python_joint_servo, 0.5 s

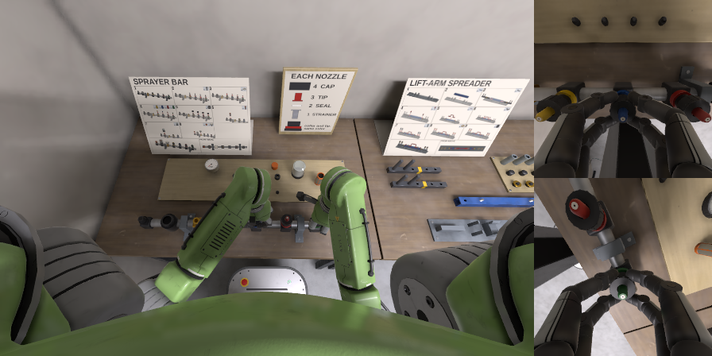R joints -9 -35 31 120 112 157 144, 297 -166 107, 0 0 -100, 92 -39 0, 9, tips 20 -13 145, 18 12 145, -18 10 144, -18 -10 145. L joints -36 -54 79 77 133 129 -102, 299 36 108, 0 1 -100, -4 -100 -1, 12, tips 19 14 145, 18 -15 145, -18 -13 145, -18 13 145. Torso joints 828. Base. Head 0 63. Camera 93 -2 805, 45 0 -89, 0 -100 0
right.servo_j([-0.152, -0.603, 0.534, 2.099, 1.954, 2.742, 2.505])
right.gripper.move(0.009)
right.move_thumb(0.020, -0.013, 0.145)
right.move_index(0.018, 0.012, 0.145)
right.move_middle(-0.018, 0.010, 0.144)
right.move_ring(-0.018, -0.010, 0.145)
left.servo_j([-0.635, -0.945, 1.381, 1.352, 2.329, 2.253, -1.787])
left.gripper.move(0.012)
left.move_thumb(0.019, 0.014, 0.145)
left.move_index(0.018, -0.015, 0.145)
left.move_middle(-0.018, -0.013, 0.145)
left.move_ring(-0.018, 0.013, 0.145)
torso.move(0.828)
base.move(0.000, 0.000, 0.000)
head.move(0.001, 1.101)

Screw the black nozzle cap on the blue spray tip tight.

right.servo_j([-0.160, -0.600, 0.539, 2.100, 1.929, 2.771, 2.557])
right.gripper.move(0.000)
right.move_thumb(0.018, 0.002, 0.138)
right.move_index(0.018, -0.012, 0.133)
right.move_middle(-0.018, -0.010, 0.134)
right.move_ring(-0.018, 0.009, 0.134)
left.servo_j([-0.630, -0.961, 1.409, 1.331, 2.341, 2.236, -2.267])
left.gripper.move(0.019)
left.move_thumb(0.019, 0.018, 0.145)
left.move_index(0.018, -0.018, 0.146)
left.move_middle(-0.018, -0.017, 0.145)
left.move_ring(-0.018, 0.017, 0.145)
torso.move(0.827)
